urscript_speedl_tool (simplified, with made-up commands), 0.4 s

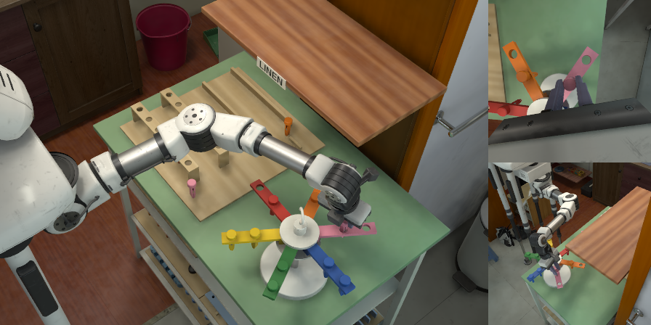R 248 1193 807, 19 95 25, 79 0 -61, 23. Camera 1411, 1 77 63, 100 -1 0

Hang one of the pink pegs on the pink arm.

speedl(in_tool([-0.016, 0.001, 0.047, 0.00, 0.00, 0.00]), a=5)
rq_move(255)
